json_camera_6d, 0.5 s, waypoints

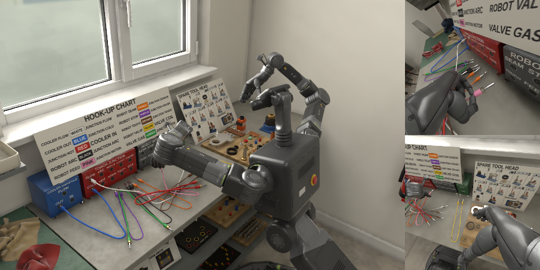R 239 -179 1716, -16 97 -16, -71 0 70, 96, tips 15 -12 123, 21 106 124, 4 106 125, -13 107 122, -28 104 102. L -208 152 1641, -15 79 60, 77 -29 57, 0, tips 18 -39 106, 19 -54 109, 7 -45 63, -10 -43 56, -22 -42 51. Base. Camera 974, 2 -88 -47
{"right": {"position": [0.239, -0.179, 1.716], "rotation": [-0.686, -0.226, -0.692, -0.710, -0.005, 0.705], "gripper": 0.096, "thumb": [0.015, -0.012, 0.123], "index": [0.021, 0.106, 0.124], "middle": [0.004, 0.106, 0.125], "ring": [-0.013, 0.107, 0.122], "little": [-0.028, 0.104, 0.102]}, "left": {"position": [-0.208, 0.152, 1.641], "rotation": [-0.622, -0.548, 0.559, 0.768, -0.286, 0.574], "gripper": 0.000, "thumb": [0.018, -0.039, 0.106], "index": [0.019, -0.054, 0.109], "middle": [0.007, -0.045, 0.063], "ring": [-0.010, -0.043, 0.056], "little": [-0.022, -0.042, 0.051]}, "base": [0.000, 0.000, 0.000]}

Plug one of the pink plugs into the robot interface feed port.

{"right": {"position": [0.239, -0.179, 1.716], "rotation": [-0.685, -0.224, -0.693, -0.709, -0.009, 0.705], "gripper": 0.096, "thumb": [0.015, -0.012, 0.123], "index": [0.021, 0.106, 0.124], "middle": [0.004, 0.106, 0.125], "ring": [-0.013, 0.107, 0.122], "little": [-0.028, 0.104, 0.102]}, "left": {"position": [-0.193, 0.146, 1.712], "rotation": [-0.740, -0.480, 0.471, 0.653, -0.344, 0.675], "gripper": 0.000, "thumb": [0.022, -0.065, 0.086], "index": [0.025, -0.029, 0.087], "middle": [0.007, -0.044, 0.064], "ring": [-0.011, -0.042, 0.056], "little": [-0.021, -0.041, 0.051]}, "base": [0.000, 0.000, 0.001]}
